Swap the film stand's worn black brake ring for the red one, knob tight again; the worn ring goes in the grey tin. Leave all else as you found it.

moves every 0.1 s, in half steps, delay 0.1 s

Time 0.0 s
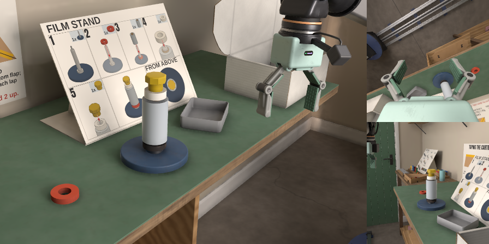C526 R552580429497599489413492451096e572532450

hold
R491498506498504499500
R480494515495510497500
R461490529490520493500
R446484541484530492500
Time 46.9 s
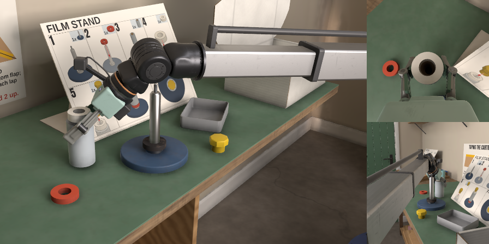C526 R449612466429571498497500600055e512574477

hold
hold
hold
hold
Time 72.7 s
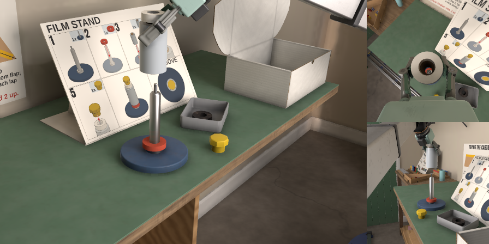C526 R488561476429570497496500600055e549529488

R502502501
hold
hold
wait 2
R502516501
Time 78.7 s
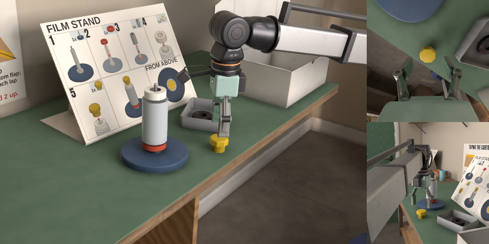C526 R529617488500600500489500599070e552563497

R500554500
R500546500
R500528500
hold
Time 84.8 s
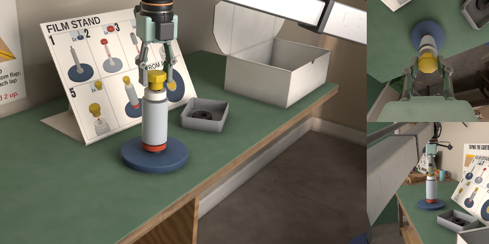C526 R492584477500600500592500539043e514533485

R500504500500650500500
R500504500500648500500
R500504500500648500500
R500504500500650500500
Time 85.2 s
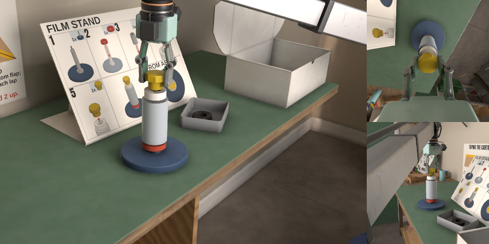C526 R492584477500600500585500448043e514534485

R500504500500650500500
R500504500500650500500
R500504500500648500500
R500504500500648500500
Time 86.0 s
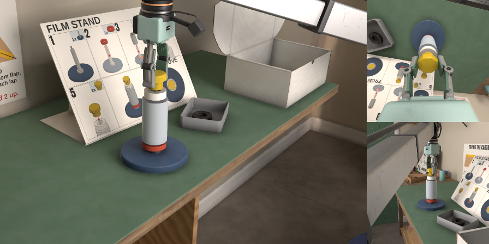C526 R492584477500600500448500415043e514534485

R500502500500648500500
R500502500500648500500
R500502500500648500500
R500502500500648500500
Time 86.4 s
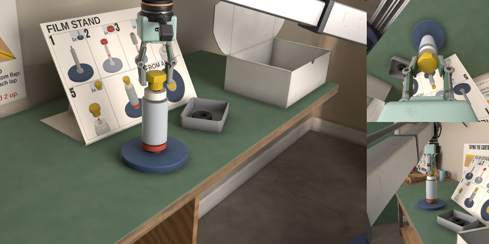C526 R492584477500600500402500482043e514534485

R500502500500646500500
R500502500500630500500
R500502500500606500500
R500502500500570500500
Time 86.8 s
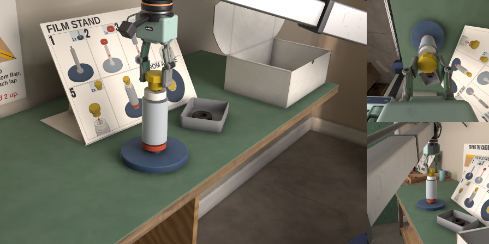C526 R492584477500600500419500559043e514534485

hold
hold
hold
hold
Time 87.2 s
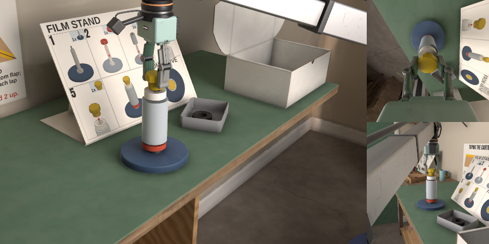C526 R492584477500600500441500581043e514534485

hold
R500502500500492500514
R500500500500478500500
R500500500500444500500
R500500500500408500500
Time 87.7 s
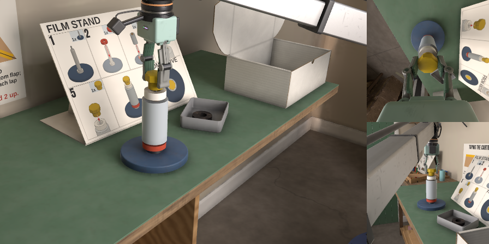C526 R492584477500600500438500578045e514534485

R500500500500378500500
R500500500500362500500
R500500500500356500500
R500500500500352500500
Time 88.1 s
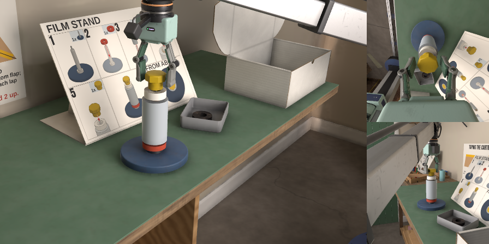C526 R492584477500600500405500530057e514534485

R500500500500352500500
R499500502500352500500
R500500500500352500500
R500500500500352500500
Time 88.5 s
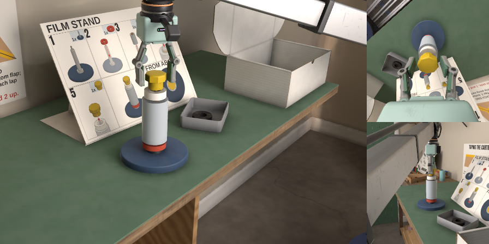C526 R492584477500600500414500450057e514534485

R500500500500352500500
R500500500500352500500
R500500500500352500500
R500500500500352500500
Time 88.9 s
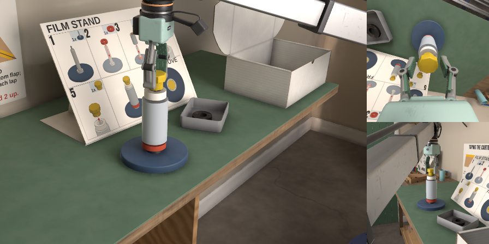C526 R492584477500600500480500402057e514534485

R500500500500352500500
R500500500500352500500
R500500500500352500500
R500500500500352500500
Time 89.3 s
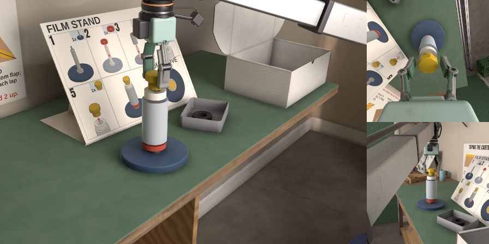C526 R492584477500600500559500419057e514534486

R500500500500352500500
R500500500502352501500
R500500500502352501500
R500500500500352500500
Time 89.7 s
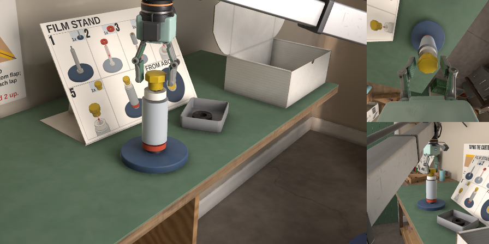C526 R492584477500600500600500500057e514534485

R500500500500352500500
R500500500500354500500
R500500500500358500500
R500500500500368500500
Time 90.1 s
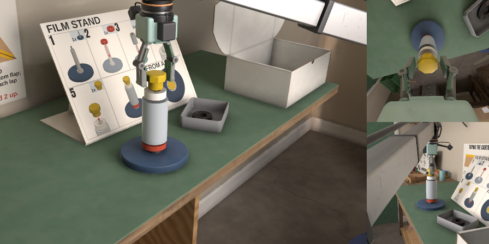C526 R492584477500600500567500574057e514534485

R500500500500394500500
R500500500500424500476
R500500500500462500500
R500502500500494500500
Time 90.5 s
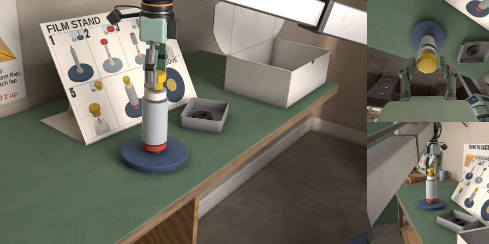C526 R492584477500600500515500599050e514534485

R500502500500532500500
R500504500500566500500
R500504500500602500500
R500504500500626500500
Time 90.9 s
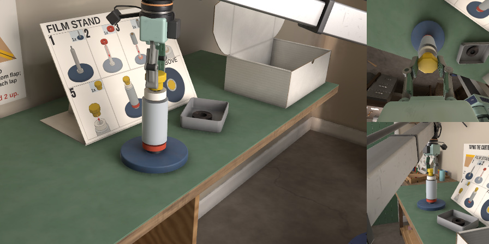C526 R492584477500600500527500596043e514534485

R500504500500642500500
R500502500500648500500
R500502500500650500500
R500502500500650500500
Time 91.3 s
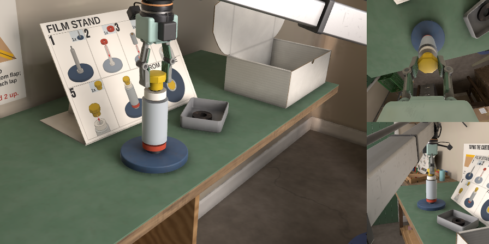C526 R492584477500600500585500553043e514534485

R500502500500648500500
R500502500500648500500
R500502500500648500500
R500502500500648500500
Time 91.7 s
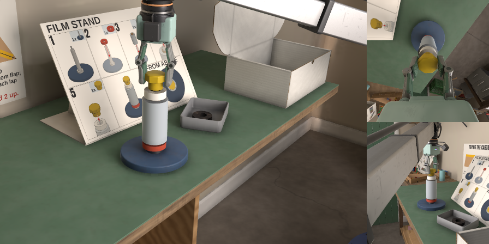C526 R492584477500600500596500472043e514534485

R500502500500648500500
R500502500500648500500
R500502500500648500500
R500502500500648500500
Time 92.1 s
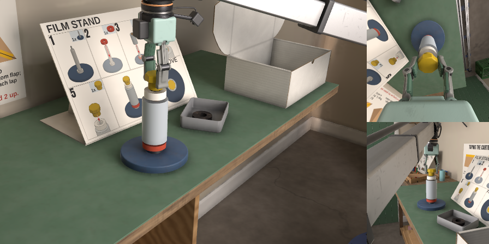C526 R492584477500600500544500410043e514534485

R500502500500648500500
R500502500500648500500
R500502500500648500500
R500502500500648500500
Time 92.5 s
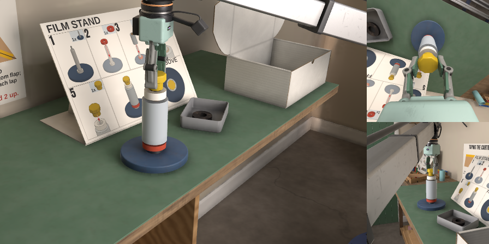C526 R492584477500600500463500407043e514534485

R500502500500648500500
R500502500500648500500
R500502500500650500500
R500502500500650500500
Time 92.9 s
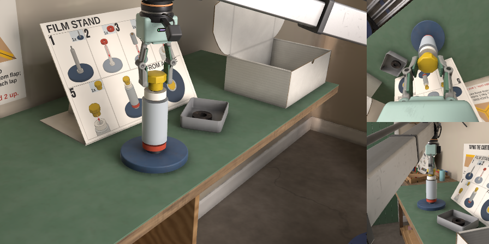C526 R492584477500600500406500466043e514534485

R500502500500648500500
R500502500500644500500
R500502500500624500500
R500502500500598500500
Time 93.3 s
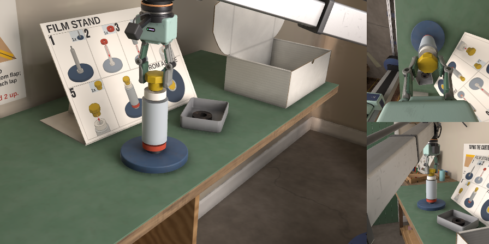C526 R492584477500600500417500555043e514534485

R500502500500560500500
R500502500500530500500
hold
hold
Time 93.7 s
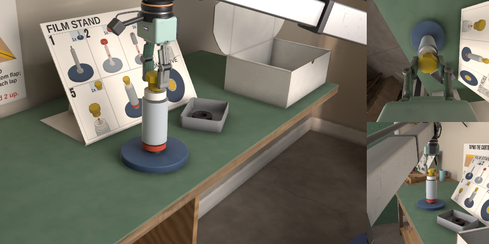C526 R492584477500600500440500580043e514534485

hold
hold
R500500500500492500515
R500500500500478500500
R500500500500442500500
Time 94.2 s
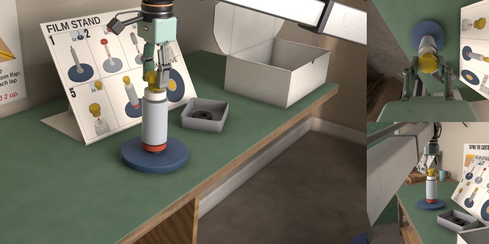C526 R492584477500600500439500579043e514534485

R500500500500406500500
R500500500500376500500
R500500500500362500500
R500500500500356500500
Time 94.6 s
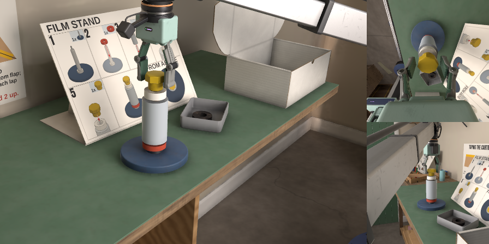C526 R492584477500600500408500539058e514534485

R500500500500352500500
R500500500500352500500
R500500500500352500500
R500500500500352500500
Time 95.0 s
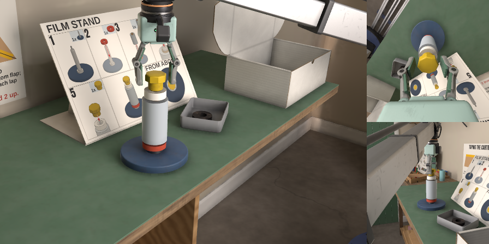C526 R492584477500600500405500468058e514534485

R500500500500352500500
R500500500500352500500
R500500500500352500500
R500500500500352500500
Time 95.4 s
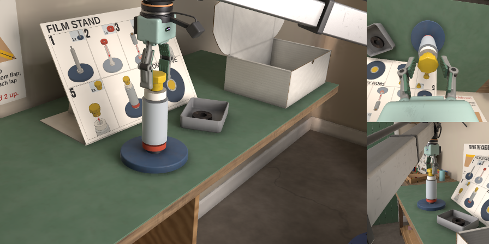C526 R492584477500600500460500408058e514534485

R499500502500352500500
R499500502500352500500
R500500500500352500500
R500500500500352500500
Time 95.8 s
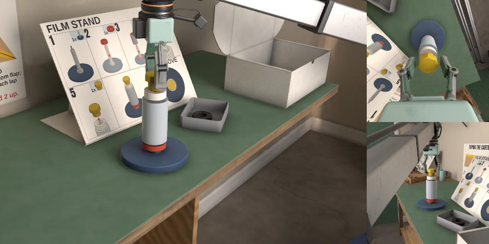C526 R492584477500600500542500409058e514534486

R500500500500352500500
R500500500500352500500
R500500500500352500500
R500500500500352500500
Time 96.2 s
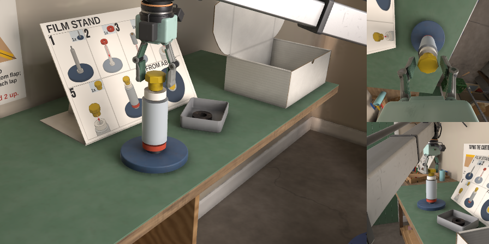C526 R492584477500600500595500470058e514534486

R500500500500352500500
R500500500500352500500
R500500500500352500500
R500500500499358502500
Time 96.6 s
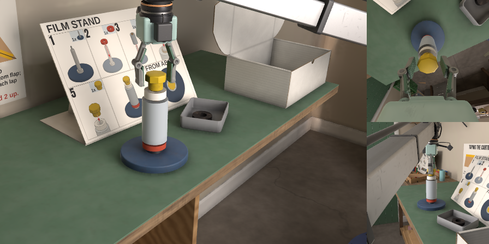C526 R492584477500600500586500551058e514534486

R500500500499368502500
R500500500499392502500
R500500500500422500476
R500502500500460500500
